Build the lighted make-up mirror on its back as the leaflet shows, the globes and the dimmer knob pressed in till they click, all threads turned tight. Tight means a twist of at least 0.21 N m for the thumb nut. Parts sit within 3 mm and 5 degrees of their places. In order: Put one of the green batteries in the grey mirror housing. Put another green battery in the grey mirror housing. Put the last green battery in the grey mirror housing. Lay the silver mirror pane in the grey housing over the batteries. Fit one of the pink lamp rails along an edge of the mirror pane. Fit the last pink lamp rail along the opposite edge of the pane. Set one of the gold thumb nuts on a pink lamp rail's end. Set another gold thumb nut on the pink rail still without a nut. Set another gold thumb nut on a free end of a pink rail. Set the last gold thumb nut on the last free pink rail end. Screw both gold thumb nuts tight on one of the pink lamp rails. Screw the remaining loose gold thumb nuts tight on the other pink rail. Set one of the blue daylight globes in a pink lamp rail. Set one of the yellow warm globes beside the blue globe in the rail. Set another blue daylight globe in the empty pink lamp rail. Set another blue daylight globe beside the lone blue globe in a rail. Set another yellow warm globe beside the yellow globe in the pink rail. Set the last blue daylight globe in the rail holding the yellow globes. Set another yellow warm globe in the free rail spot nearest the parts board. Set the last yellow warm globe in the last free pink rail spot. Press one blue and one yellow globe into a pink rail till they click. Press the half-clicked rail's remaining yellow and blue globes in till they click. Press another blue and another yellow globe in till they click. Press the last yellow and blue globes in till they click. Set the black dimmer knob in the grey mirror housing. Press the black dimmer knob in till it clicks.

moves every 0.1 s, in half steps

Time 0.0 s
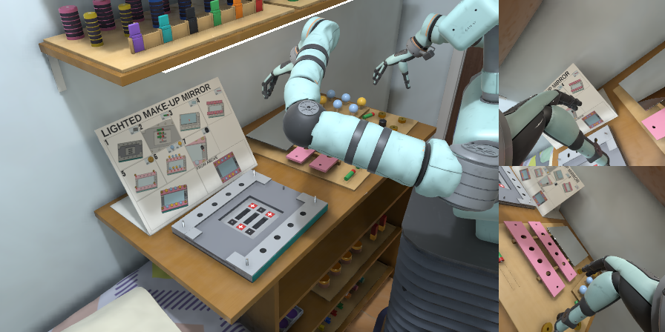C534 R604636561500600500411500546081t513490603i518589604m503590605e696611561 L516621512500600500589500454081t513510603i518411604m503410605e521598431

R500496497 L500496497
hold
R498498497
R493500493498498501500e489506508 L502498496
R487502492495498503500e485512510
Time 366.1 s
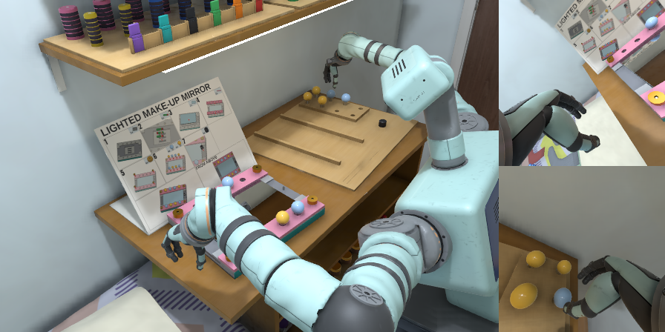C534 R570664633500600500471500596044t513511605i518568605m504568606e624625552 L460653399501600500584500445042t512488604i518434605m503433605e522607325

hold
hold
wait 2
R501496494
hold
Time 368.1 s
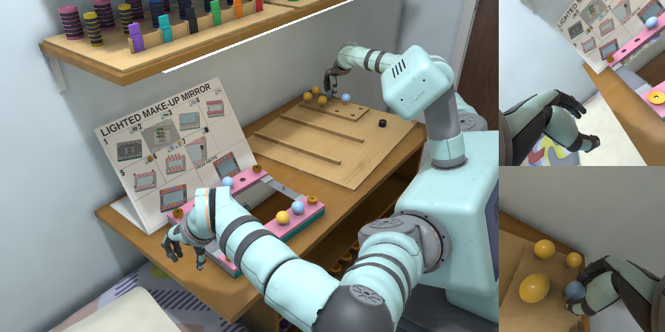C534 R570673632500600500471500596031t513518605i518561605m504561606e626629553 L460654399501600500583500445042t512488604i518434605m503433605e522607325

Rt500506499i500497499m500497499
Rt500499500i500496500
Rt500505499i500495500m500496500
Rt501509498i500494499m500496499
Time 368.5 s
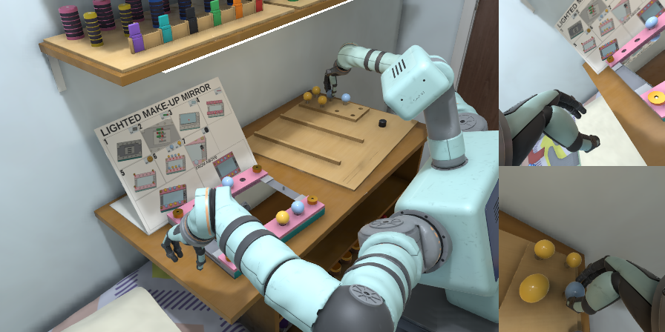C534 R570673632500600500471500596026t513519605i518558605m504558605e626629553 L460654399501600500583500445042t512488604i518434605m503433605e522607325

Rt501512497i500494498m500496499
R502494498t501512497m500496499
R502486498i499493498m500495499
R502466498
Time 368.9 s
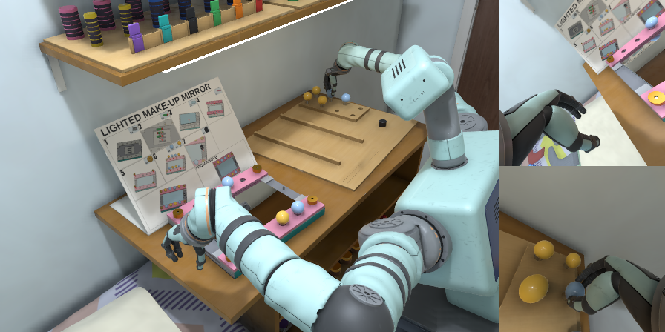C534 R570672632500600500471500596024t513521604i518557605m504558605e626628552 L460654399501600500583499445042t512488604i518434605m503433605e522607325

R502448498
R501432496t501509498i500494499m500496499
R500426492i500495499
R483434469500494500500e493468495
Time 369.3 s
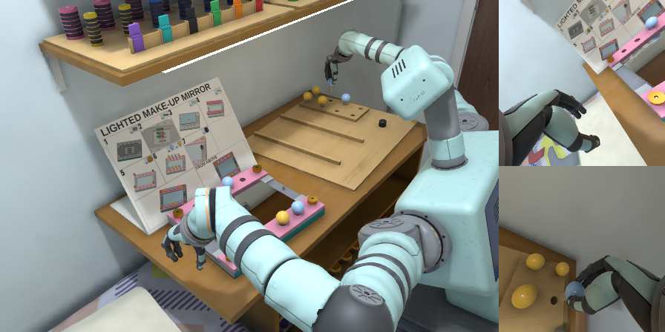C534 R570659631500600500471500596024t513521604i518557605m503557605e624624552 L460654399501600500584500445042t512488604i518434605m503433605e522607325

R464450442500490500500t500509498
R448470417500488500500
R436488400500484500500t500511497i500493498m500495498
R430496393500482500500t500512497i500492498
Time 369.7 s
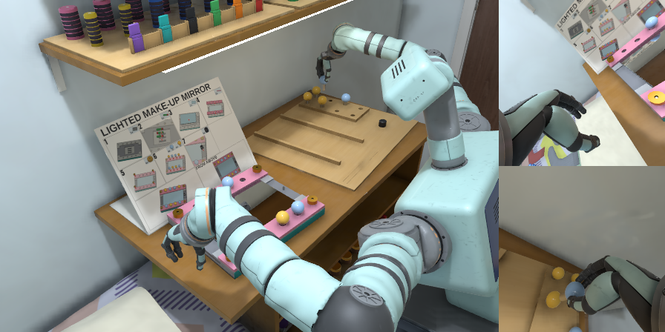C534 R558652615500600501462500592024t513521604i518557605m503557605e628618551 L460654399501600500584500445042t512488604i518434605m503433605e522607325

R430498393498482500500t501513497
R430498393498482500500
R430498391498482500500e470488495
R430498391498482500500
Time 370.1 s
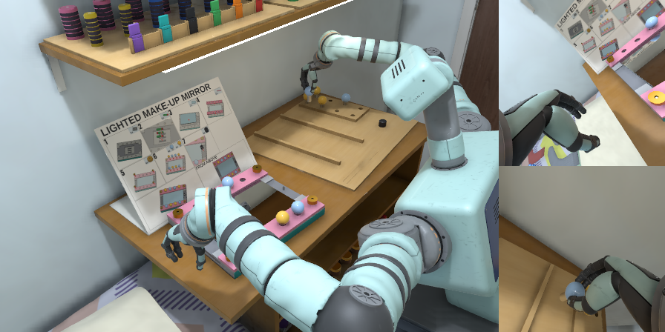C534 R542652592500600501450500586023t513521604i518557605m503557605e626616550 L460654399501600500584499445042t512488604i518434605m503433605e522607325

R430498393498482500500
R431498395498482500500
R431498395498484500500
R433498394498484500500
